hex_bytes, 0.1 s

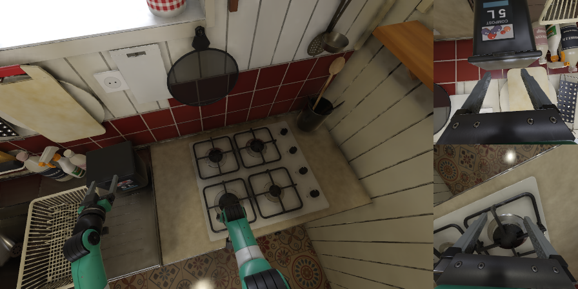R 54 851 63, 0 100 0, -97 0 23, 80. L -408 662 185, -27 51 82, -95 0 -31, 65. Base. Camera 924, 0 89 45, 100 0 0

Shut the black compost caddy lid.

80080080080080080000085A8007338047C27FC010800800800
